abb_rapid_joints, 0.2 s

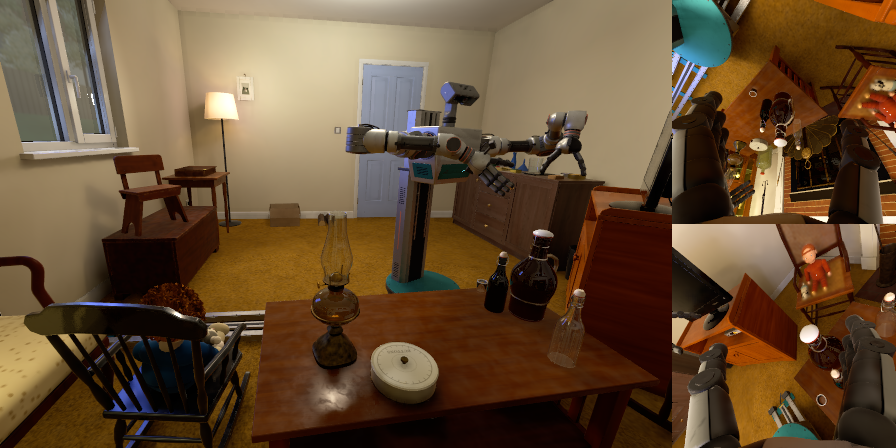R joints 133 86 -133 130 -92 23 -51, 498 -242 538, 68 60 -42, 37 -78 -51, 126, tips 0 -76 145, 23 74 147, 0 74 147, -23 74 147. L joints 90 59 -65 126 106 -92 -94, 501 241 536, 8 -30 -95, 96 27 0, 126, tips 0 76 145, 23 -74 147, 0 -74 147, -23 -74 147. Torso joints 544. Base. Camera 1035 -1361 652, -79 55 -28, 56 83 2
T_ROB_R: MoveAbsJ [133.1,86.2,-132.9,130.2,-92.1,23.2,-51.4], vmax, fine, tool0;
T_ROB_R: g_MoveTo 126.1;
T_ROB_R: Set_thumb [0.0,-75.7,145.0];
T_ROB_R: Set_index [23.0,74.0,146.9];
T_ROB_R: Set_middle [0.0,74.3,147.1];
T_ROB_R: Set_ring [-23.0,74.1,146.9];
T_ROB_L: MoveAbsJ [89.6,59.1,-65.3,126.4,106.4,-91.8,-94.5], vmax, fine, tool0;
T_ROB_L: g_MoveTo 126.1;
T_ROB_L: Set_thumb [0.0,75.9,144.9];
T_ROB_L: Set_index [23.0,-74.1,146.5];
T_ROB_L: Set_middle [0.0,-74.0,146.6];
T_ROB_L: Set_ring [-23.0,-74.0,146.8];
Set_torso [543.7];
Set_base [0.0,0.0,0.0];

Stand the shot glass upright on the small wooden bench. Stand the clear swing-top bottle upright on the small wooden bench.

T_ROB_R: MoveAbsJ [133.1,86.7,-133.0,130.2,-91.6,23.3,-52.2], vmax, fine, tool0;
T_ROB_R: Set_thumb [0.0,-75.5,145.0];
T_ROB_R: Set_index [23.0,73.8,147.0];
T_ROB_R: Set_middle [0.0,74.3,147.2];
T_ROB_L: MoveAbsJ [89.8,58.9,-65.4,126.5,106.5,-92.0,-94.1], vmax, fine, tool0;
T_ROB_L: g_MoveTo 125.8;
T_ROB_L: Set_middle [0.0,-73.2,147.4];
T_ROB_L: Set_ring [-23.0,-73.5,146.4];
Set_base [9.7,14.9,2.7];
